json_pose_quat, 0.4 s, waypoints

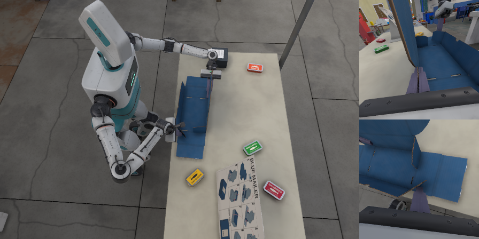R 409 -161 842, 24 30 -92, 14 -95 -27, 0. L 556 127 843, 1 -89 -45, -100 -1 -1, 3. Base. Camera 553 -804 2208, -10 47 -87, 99 15 -3
{"right": {"position": [0.409, -0.161, 0.842], "rotation": [0.147, -0.979, -0.052, -0.132], "gripper": 0.000}, "left": {"position": [0.556, 0.127, 0.843], "rotation": [0.366, 0.604, -0.601, 0.376], "gripper": 0.003}, "base": [0.000, 0.000, 0.000]}

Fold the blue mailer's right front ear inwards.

{"right": {"position": [0.427, -0.097, 0.847], "rotation": [0.145, -0.980, -0.051, -0.127]}, "left": {"position": [0.555, 0.127, 0.839], "rotation": [0.367, 0.605, -0.602, 0.371], "gripper": 0.000}}
